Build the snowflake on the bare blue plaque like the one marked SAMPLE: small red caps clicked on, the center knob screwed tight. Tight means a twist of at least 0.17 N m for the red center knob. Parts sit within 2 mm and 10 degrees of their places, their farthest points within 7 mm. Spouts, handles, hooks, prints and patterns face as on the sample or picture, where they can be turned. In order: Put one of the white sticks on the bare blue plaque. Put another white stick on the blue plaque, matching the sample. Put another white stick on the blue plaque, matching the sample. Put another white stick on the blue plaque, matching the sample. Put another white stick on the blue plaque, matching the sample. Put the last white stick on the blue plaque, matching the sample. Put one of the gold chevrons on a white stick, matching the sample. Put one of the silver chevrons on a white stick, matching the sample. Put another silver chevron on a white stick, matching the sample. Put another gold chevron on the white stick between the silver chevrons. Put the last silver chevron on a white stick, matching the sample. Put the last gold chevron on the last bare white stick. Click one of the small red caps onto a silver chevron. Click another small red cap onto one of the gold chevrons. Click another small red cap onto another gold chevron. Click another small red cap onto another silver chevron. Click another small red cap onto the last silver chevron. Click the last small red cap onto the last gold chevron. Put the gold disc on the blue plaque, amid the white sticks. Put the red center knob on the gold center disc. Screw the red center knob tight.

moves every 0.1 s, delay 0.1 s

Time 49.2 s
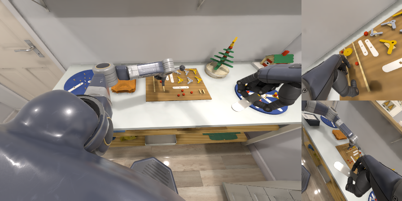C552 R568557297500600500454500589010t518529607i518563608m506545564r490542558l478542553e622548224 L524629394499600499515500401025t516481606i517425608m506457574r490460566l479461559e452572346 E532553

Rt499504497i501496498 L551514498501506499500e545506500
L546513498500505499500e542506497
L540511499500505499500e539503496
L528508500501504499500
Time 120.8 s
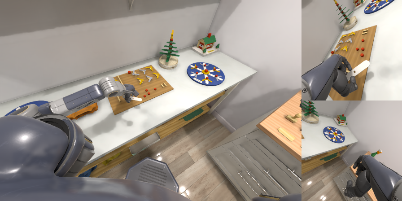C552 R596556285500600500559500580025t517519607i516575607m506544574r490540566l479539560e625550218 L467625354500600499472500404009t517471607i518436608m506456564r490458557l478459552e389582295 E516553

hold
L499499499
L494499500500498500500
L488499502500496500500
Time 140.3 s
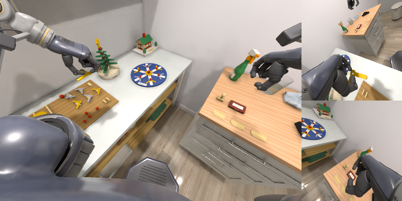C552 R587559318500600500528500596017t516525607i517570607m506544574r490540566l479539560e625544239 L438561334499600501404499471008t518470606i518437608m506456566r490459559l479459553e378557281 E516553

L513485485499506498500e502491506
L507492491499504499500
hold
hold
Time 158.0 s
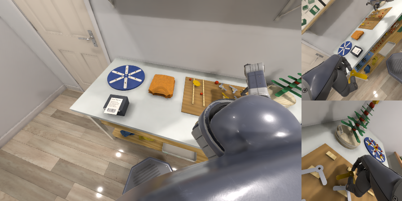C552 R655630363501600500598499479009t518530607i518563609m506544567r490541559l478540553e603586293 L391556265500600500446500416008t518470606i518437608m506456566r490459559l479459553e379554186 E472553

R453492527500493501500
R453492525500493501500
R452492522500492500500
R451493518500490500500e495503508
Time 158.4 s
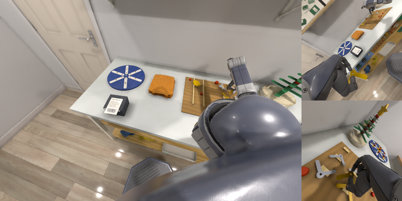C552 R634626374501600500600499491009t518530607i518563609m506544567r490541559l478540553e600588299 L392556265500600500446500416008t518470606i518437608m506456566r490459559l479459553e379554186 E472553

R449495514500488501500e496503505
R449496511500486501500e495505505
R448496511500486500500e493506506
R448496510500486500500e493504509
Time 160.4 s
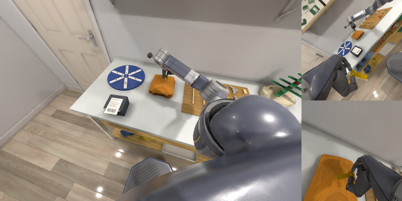C552 R521619400500600500559500581008t518530607i518563609m506544567r490541559l478540553e568585333 L392556264500600500446500416008t518470606i518437608m506456566r490459559l479459553e379554186 E472553

R449499509500486501500e470493515
R449502507501486501500e470495512
R449507505501486500500e469497510
R449511503501485500500e468499508
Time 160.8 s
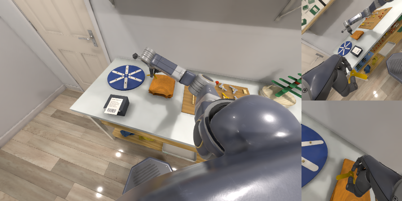C552 R499620404501600500541500591008t518530607i518563609m506544567r490541559l478540553e555583339 L392556264500600500446500416008t518470606i518437608m506456566r490459559l479459553e379554186 E472553

R448514501500485501500e468501505
R448516501500486501500e467501503
R449517501501486501500e466500502
R449517500501485500500e465500500
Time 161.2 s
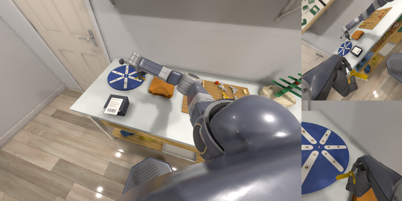C552 R476627405500600500520500598008t518530607i518563609m506544567r490541559l478540553e540583341 L392556264500600500446500416008t518470606i518437608m506456566r490459559l479459553e380554186 E472553

R449517500500485500500e463499498
R452516500500486501500t500502499i501494497e461498498
R457513501501488501500
R467510501501491501500
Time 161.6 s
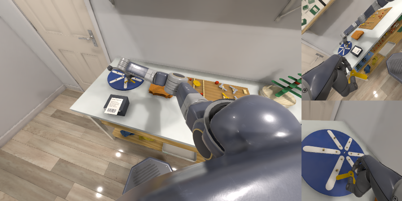C552 R454635405501600500499500600009t518529607i518562608m506544567r490541559l478540553e524582340 L392556264500600500446500416008t518470606i518437608m506456566r490459559l479459553e380554186 E472553

R479506500500494501500
R490503500500496501500
hold
hold
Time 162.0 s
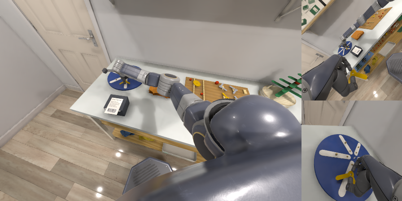C552 R448637405500600500492500600009t518529607i518562608m506544567r490541559l478540553e519581338 L392556264500600500446500416008t518470606i518437608m506456566r490459559l479459553e380554186 E472553

hold
hold
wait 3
R503500500
hold
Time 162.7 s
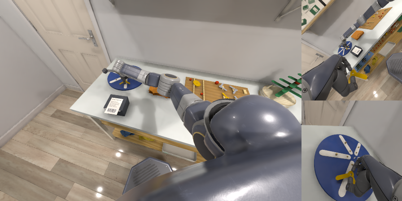C552 R448637405500600500492500600009t518529607i518562608m506544567r490541559l478540553e519582338 L392556264500600500446500416008t518470606i518437608m506456566r490459559l479459553e380554186 E472553

hold
R501499499
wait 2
R501500499
R501502498
R501504498
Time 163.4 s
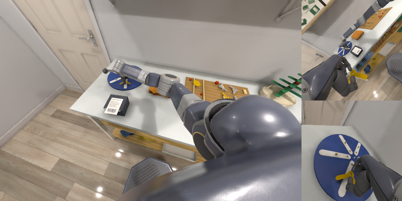C552 R448637405500600500492500600009t518529607i518562608m506544567r490541559l478540553e519582338 L392556264500600500446500416008t518470606i518437608m506456566r490459559l479459553e380554186 E472553

R501505498
R501506499
R501506499
R501506499
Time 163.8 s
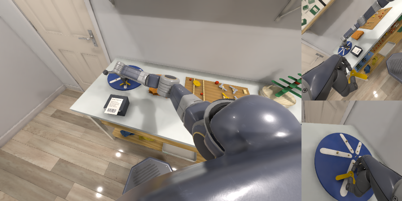C552 R448640405500600500492500600009t518529607i518562608m506544567r490541559l478540553e519583338 L392556264500600500446500416008t518470606i518437608m506456566r490459559l479459553e380554186 E472553

R501504499
R501502499
R501501499
hold
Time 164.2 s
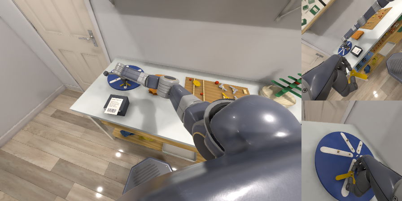C552 R448642405500600500492500600009t518529607i518562608m506544567r490541559l478540553e518584337 L392556264500600500446500416008t518470606i518437608m506456566r490459559l479459553e380554186 E472553

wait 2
Rt500502499i500498499
Rt500499500i500499500
Rt500498500i500502500
Rt500497501i500503500
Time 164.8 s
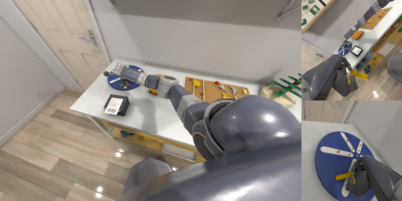C552 R448642405500600500492500600009t518529607i518562608m506544567r490541559l478540553e518584337 L392556264500600500446500416008t518470606i518437608m506456566r490459559l479459553e380554186 E472553

R502499499t500496500i500505500
Rt499490500i499511500m500500503r500500502l500500502
R502499500t499492499m500500505l500500503
Ri499506499m500500506l500500503
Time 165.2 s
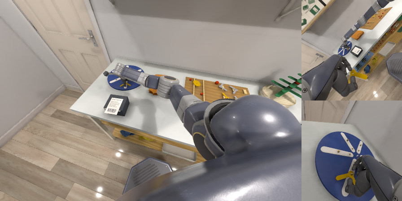C552 R448642405500600500492500600022t517521608i518571608m506544568r490541560l478540555e519584337 L392556264500600500446500416008t518470606i518437608m506456566r490459559l479459553e380554186 E472553

Rt499499499i499502499r500500502
Rm500500503l500500502
Rr500500502
Rr500500502
R502498499r500500502l501500501
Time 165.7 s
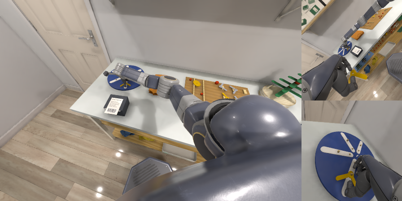C552 R448641405500600500492500600026t516518606i516575607m506544574r490541563l478540558e519584337 L392556264500600500446500416008t518470606i518437608m506456566r490459559l479459553e380554186 E472553

R502496499r500500502
R501493500l500499501
R501490500r500499501l500499501
R504487499500501500500r500499501
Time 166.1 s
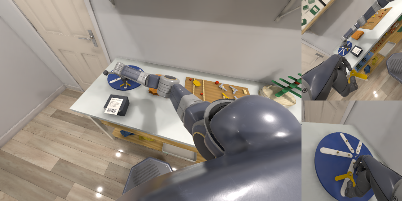C552 R448639405500600500492500600026t516518606i516575607m506544574r490541565l478539559e519583338 L392556264500600500446500416008t518470606i518437608m506456566r490459559l479459553e380554186 E472553

R510484499501502500500
R520483498500505500500e517495506
R533484498500508500500
R543485497500511500500
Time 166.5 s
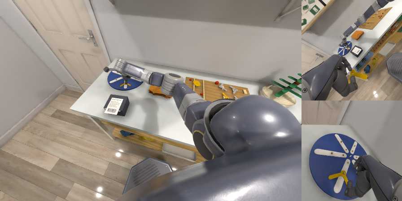C552 R456632404500600501499499600026t516518606i516575607m506544574r490540566l478539560e527582340 L392556264500600500446500416008t518470606i518437608m506456566r490459559l479459553e380554186 E472553

R551487496499513500500
R554488496499514500500
R555492496500515500500e537504498
R555495496500515500500e535503497
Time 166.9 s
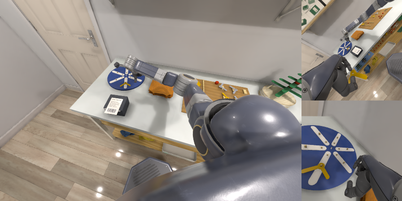C552 R478627403499600501520499598026t516518606i516575607m506544574r490540566l478539560e544584340 L392556264500600500446500416008t518470606i518437608m506456566r490459559l479459553e379554186 E472553

R555497496499514499500e533505494
R554499496499514499500e530506492
R554500497500514500500e529506490
R554500497500514500500e529506488
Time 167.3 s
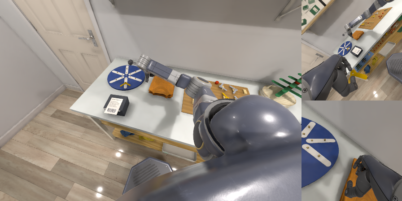C552 R501627401500600501541500591026t516518606i516575607m506544574r490540566l478539560e558587336 L392556264500600500446500416008t518470606i518437608m506456566r490459559l479459553e379554186 E472553

R554500496500514500500e527506488
R554500496499514499500e526505487
R554500496499514499500e524504487
R553499496500515500500e523503486
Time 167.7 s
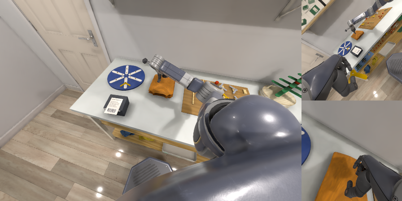C552 R525627400500600500559500581026t516518606i516575607m506544574r490540566l478539560e570589330 L392556264500600500446500416008t518470606i518437608m506456566r490459559l479459553e379554186 E472553

R553500496500515500500e522503485
R553500496500514500500e521502485
R554500496500514500500e520502485
R554499496500514500500e518501485
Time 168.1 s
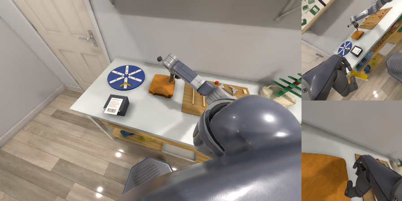C552 R548627398500600500575500566026t516518606i516575607m506544574r490540566l478539560e580591323 L392556264500600500446500416008t518470606i518437608m506456566r490459559l479459553e379554186 E472553

R554499496500514499500e516500486
R553499496500514499500e515499487
R553499496500514500500e514498488
R553499496500514500500e512497489
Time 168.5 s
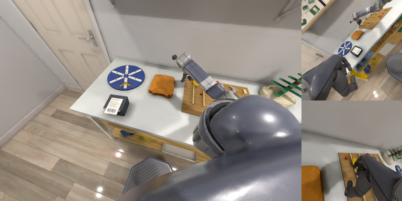C552 R571627397500600500588500548026t516518606i516575607m506544574r490540566l478539560e587590317 L392556264500600500446500416008t518470606i518437608m506456566r490459559l479459553e379554186 E472553

R553500496500514500500e510496492
R553500496500515500500e509496493
R553499496500515499500e508495494
R554500496500514499500e507494496
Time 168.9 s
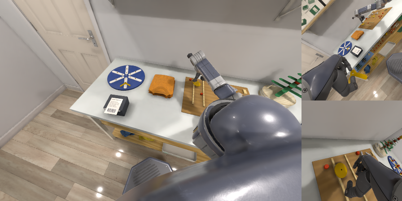C552 R594627395500600500596500528026t516518606i516575607m506544574r490540566l478539560e591589313 L392556265500600500446500416008t518470606i518437608m506456566r490459559l479459553e379554186 E472553

R554502496500514500500e506493497
R554506495500514500500e504493500
R553508496501514499500e502492503
R550509496501514499500
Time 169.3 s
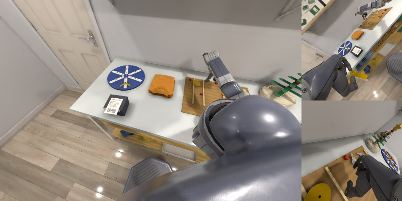C552 R618629394500600500600500507026t516518606i516575607m506544574r490540566l478539560e593585313 L392556265500600500446500416008t518470606i518437608m506456566r490459559l479459553e379554186 E472553

R545508496500512499500
R535506497500509499500
R523504498501506499500
R512501498501504500500
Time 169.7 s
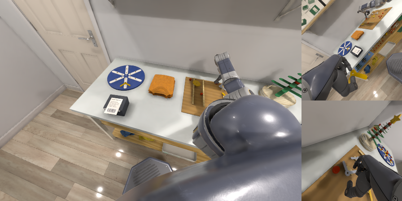C552 R633633392500600500600500493026t516518606i516575607m506544574r490540566l478539560e591582316 L392556265500600500446500416008t518470606i518437608m506456566r490459559l479459553e379554186 E472553

hold
R500499499
hold
hold
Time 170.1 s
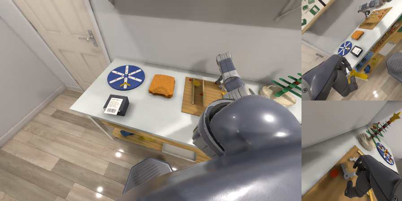C552 R634633392500600500600500491026t516518606i516575607m506544574r490540566l478539560e591582317 L392556265500600500446500416008t518470606i518437608m506456566r490459559l479459553e379554186 E472553

hold
hold
R499499499
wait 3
R500501499t501505500i501495500
R500502499
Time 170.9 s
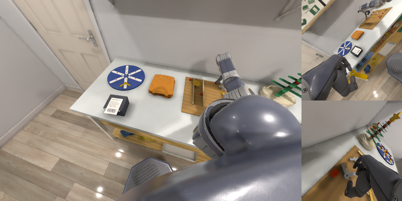C552 R634633392500600500600500491026t516518606i516575607m506544574r490540566l478539560e591582317 L392556265500600500446500416008t518470606i518437608m506456566r490459559l479459553e379554186 E472553

R500505499
R500507499
R500508499
R500508499t500498500
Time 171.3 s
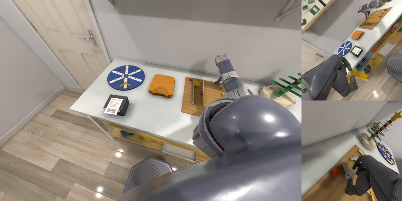C552 R634636392500600500600500491019t517523606i517570607m506544574r490540566l478539560e591583317 L392556265500600500446500416008t518470606i518437608m506456566r490459559l479459553e379554186 E472553

R499509499500499499500i500498500m500500499r500500499l500500499
R499509499t500499500i499500500m499500500r499500500l501500500
R500506499500500500500t500501500i500499500m499500500
R500503499t500503499i500497499m500500498r500500498l500500498
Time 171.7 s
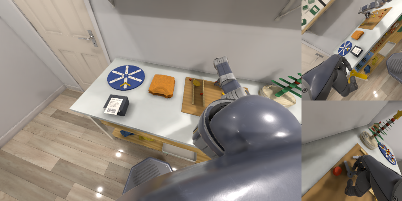C552 R634640392501600500600499492020t517522606i517569607m506544574r490540565l479539559e590585317 L392556265500600500446500416008t518470606i518437608m506456566r490459559l479459553e379554186 E472553

R500501499t500501500i500499500m501500500r500500501l500500501
Rt500501500i500501500l500500501
hold
hold
